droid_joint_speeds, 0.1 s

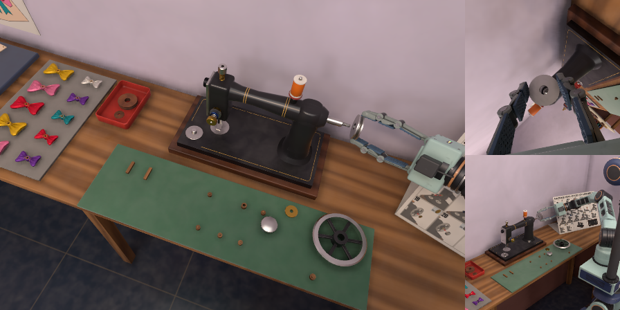R joints 55 69 34 63 45 73 -3, 665 -154 190, 47 84 -25, -50 2 -87, 53. Torso joints 379. Base. Camera 143 31 750, 53 12 -84, 30 -95 6

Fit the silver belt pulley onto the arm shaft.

[-0.01, -0.11, 0.05, 0.29, 0.07, -0.20, -0.09, 0.69, 0.000, 0.000, 0.000, 0.00]
